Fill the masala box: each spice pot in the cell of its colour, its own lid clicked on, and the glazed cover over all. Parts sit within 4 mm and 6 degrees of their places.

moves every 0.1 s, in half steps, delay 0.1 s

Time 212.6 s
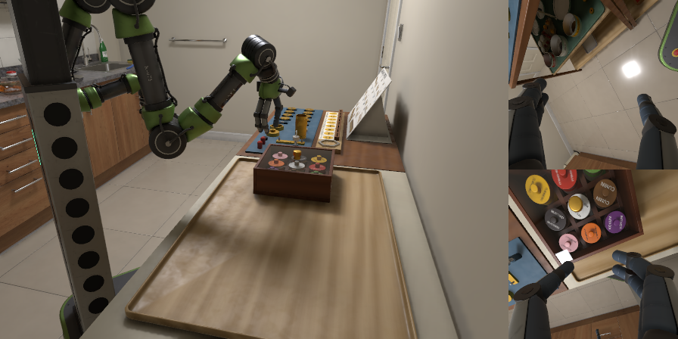C524 R514580521500600500447500415056t500463646i512535646m488535646e441580489 L412614609547582532432557453126t500575645i512426647m488426647e328569551

hold
R498498499
R499500498
hold
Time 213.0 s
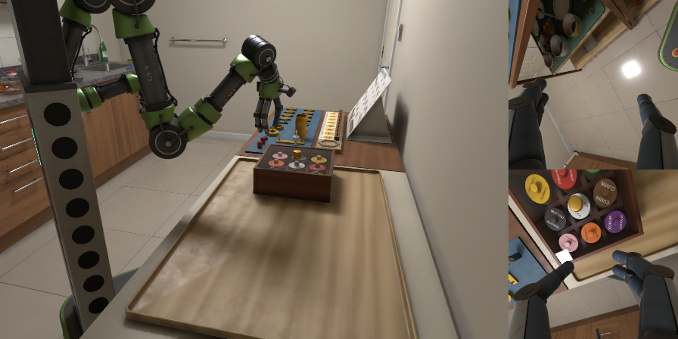C524 R514580521500600500447500415056t500463646i512536646m488535646e441580489 L413614609547582532432557453126t500575645i512426647m488426647e328569551

hold
hold
hold
hold
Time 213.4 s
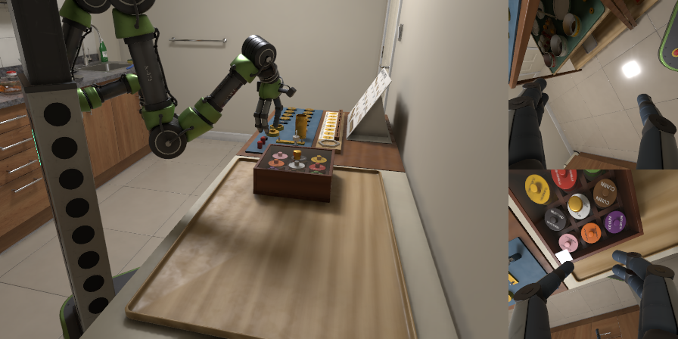C524 R514581521500600500447500415056t500463646i512536646m488535646e441580489 L412614609547582532432557453126t500575645i512426647m488426647e328569551

done
